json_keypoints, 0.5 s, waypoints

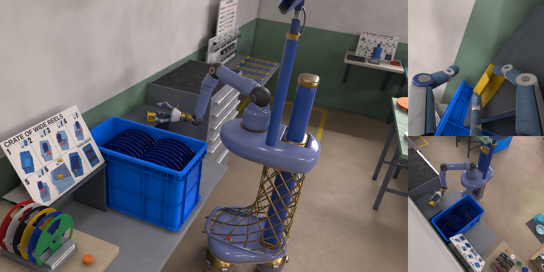R 672 -40 347, 95 29 10, 9 4 -99, 72, tips 0 -44 147, 38 22 147, -38 22 147. Base. Camera -246 1785 1293, 28 -84 -47, -93 -36 10
{"arm": {"points": [557.4, -74.6, 335.4, 667.4, -41.4, 393.0, 675.8, -37.7, 301.8], "thumb": [0.0, -43.8, 146.9], "index": [38.1, 21.8, 146.8], "middle": [-38.0, 21.7, 146.7]}, "base": [0.0, 0.0, 0.000]}

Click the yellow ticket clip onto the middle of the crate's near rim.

{"arm": {"points": [557.6, -74.6, 337.7, 667.5, -41.5, 395.2, 675.9, -37.7, 304.2], "thumb": [0.0, -44.0, 147.0], "index": [38.6, 21.9, 146.8], "middle": [-38.2, 21.8, 146.8]}, "base": [0.0, -0.2, 0.000]}
